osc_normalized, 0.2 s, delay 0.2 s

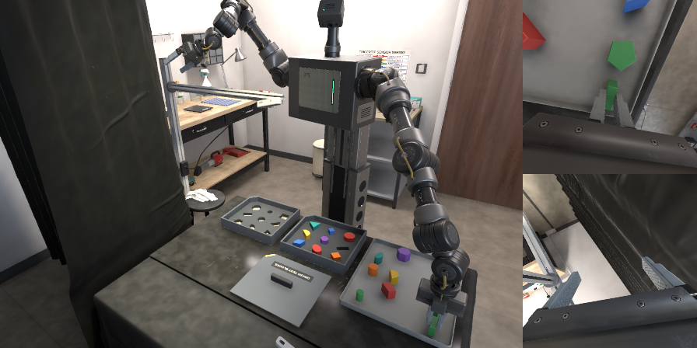R 528 -471 657, 60 -62 -50, 80 44 41, 110. L 446 698 37, 0 -1 -100, -24 97 0, 15. Base. Camera 1201 874 815, -58 -69 -43, -75 66 -4

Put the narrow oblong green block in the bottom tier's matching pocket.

[0.000, 0.000, 0.000, 0.000, 0.000, 0.000, -1.00, -0.015, -0.044, 0.169, 0.001, 0.002, -0.034, 1.00, 0.000, 0.000, 0.000]
